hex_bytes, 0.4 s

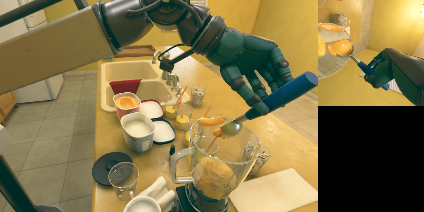R 186 148 248, 42 56 -71, 83 7 55, 17, tips 16 29 122, 23 61 123, 4 60 123, -12 58 120, -27 56 107. Camera 1480, 2 54 84, 100 -3 0

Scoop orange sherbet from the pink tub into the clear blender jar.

8DE8797EA74F567745FBA800800800800800800800800800800800800800800800
